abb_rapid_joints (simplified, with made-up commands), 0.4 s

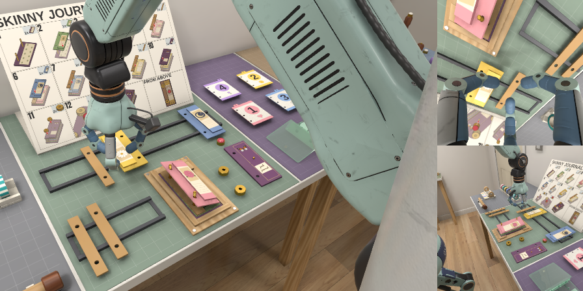R joints -8 37 94 -2 41 -80, 517 76 66, 0 0 -100, 1 100 0, 40, tips 0 -28 133, 24 14 132, -24 14 133. Torso joints 274. Base. Camera -40 278 582, 59 -50 -64, -59 -80 7
MoveAbsJ [-8.1,37.3,93.9,-2.0,40.7,-80.0], v10, fine, tool0;
g_MoveTo 39.6;
Set_thumb [0.0,-27.8,132.9];
Set_index [23.9,13.9,132.5];
Set_middle [-24.1,14.1,132.7];
Set_torso [273.6];
Set_base [0.0,0.0,0.0];

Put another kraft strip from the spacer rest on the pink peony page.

MoveAbsJ [-4.5,28.0,114.5,-1.8,29.8,-83.6], v300, fine, tool0;
g_MoveTo 40.2;
Set_thumb [0.0,-27.7,132.9];
Set_index [24.4,13.8,132.1];
Set_middle [-24.6,14.5,132.4];
Set_base [-0.1,-0.1,0.0];
